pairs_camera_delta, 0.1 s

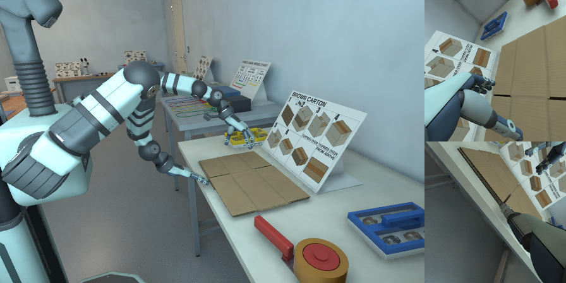R -103 172 907, 5 93 36, 95 -16 28, 23, tips 47 87 63, 22 117 86, 4 129 86, -15 121 82. L 101 12 984, 4 93 37, -90 -13 42, 81, tips 13 10 103, 18 -89 104, 3 -90 105, -11 -90 102. Base. Camera 1282, -5 -92 -38

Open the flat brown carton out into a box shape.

R: position x=+7 y=+4 z=-27 rotation rx=-0.1 ry=+0.0 rz=+0.0 thumb thumb_x=+0 thumb_y=+0 thumb_z=+0 index index_x=+0 index_y=+2 index_z=-3 middle middle_x=+0 middle_y=+0 middle_z=+0 ring ring_x=+0 ring_y=+0 ring_z=+0 | L: position x=+2 y=+1 z=-1 rotation rx=+0.0 ry=+0.0 rz=-0.1 | base forward=+0 left=+0 turn_left=+0.0
